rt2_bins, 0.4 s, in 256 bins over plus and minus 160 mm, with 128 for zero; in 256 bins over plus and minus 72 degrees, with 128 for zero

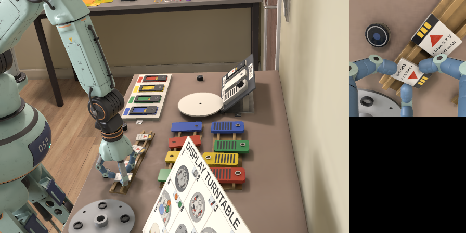R 375 -118 16, 0 0 -100, 100 0 0, 35, tips 0 -25 132, 23 12 133, -23 12 133. Base. Camera 729 -1027 803, -16 83 -53, 99 13 -10

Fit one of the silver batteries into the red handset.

0 128 129 133 128 128 128 218 128 128 128 129 128 128 128 128 128 128 128 128
